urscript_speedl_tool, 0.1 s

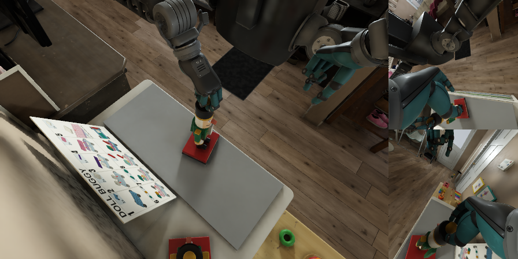R 39 503 366, 0 100 -1, 61 0 -79, 31, tips 15 24 124, 24 69 125, 6 70 125, -10 40 66. L 285 419 328, -30 91 -28, -2 -30 -95, 25, tips 15 -20 124, 15 -75 126, 6 -44 74, -10 -40 66. Base. Camera 817, 1 88 48, 100 -2 0

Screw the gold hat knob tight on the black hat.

speedl(in_tool([0.003, -0.005, 0.002, -0.01, 0.03, -1.94]), a=5) # right
rq_move(173) # right
set_thumb([0.000, 0.000, 0.000]) # right
set_index([0.000, 0.000, 0.000]) # right
set_middle([0.000, 0.000, 0.000]) # right
set_ring([0.000, 0.000, 0.000]) # right
speedl(in_tool([0.000, 0.000, 0.000, 0.00, 0.00, 0.00]), a=5) # left
rq_move(190) # left
set_thumb([0.000, 0.000, 0.000]) # left
set_index([0.000, 0.000, 0.000]) # left
set_middle([0.000, 0.000, 0.000]) # left
set_ring([0.000, 0.000, 0.000]) # left
set_base([0.000, 0.000, 0.00])
